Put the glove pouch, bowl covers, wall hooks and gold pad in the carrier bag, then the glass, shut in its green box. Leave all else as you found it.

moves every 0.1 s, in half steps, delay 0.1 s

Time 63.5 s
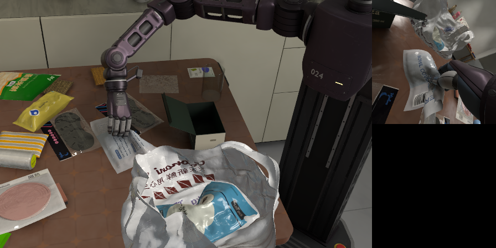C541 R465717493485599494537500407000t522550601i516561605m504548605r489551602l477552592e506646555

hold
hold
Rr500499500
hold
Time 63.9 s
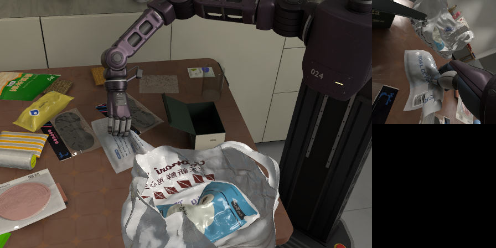C541 R465717493485599494537500407000t523551600i515561605m504547604r489551602l477552592e506646555

hold
Rt493514492
hold
hold
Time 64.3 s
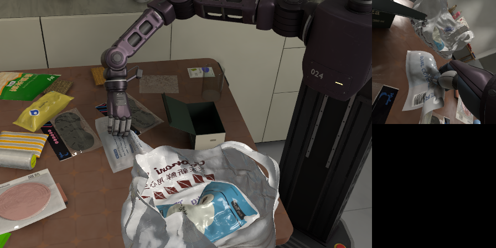C541 R465717493485599494537500407000t524553600i515561605m504546604r489550602l477552592e506646555

hold
hold
Rt492512493
hold
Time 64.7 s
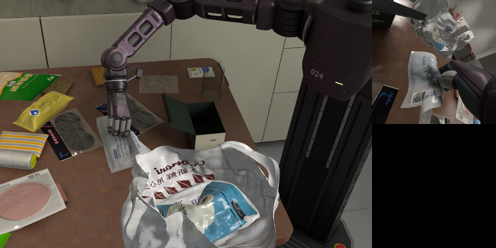C541 R465717493485599494537500407000t525554599i515561605m504545604r489550602l477552592e506646555

hold
hold
Rt491509495
hold
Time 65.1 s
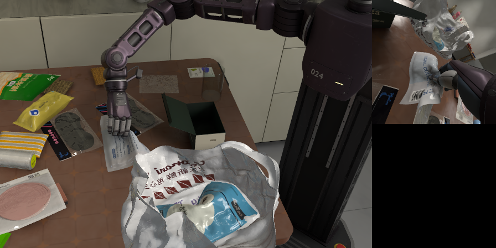C541 R465717493485599494537500407000t526556598i514561605m504545603r489550602l477552592e506646555

hold
hold
Rm500498499
hold
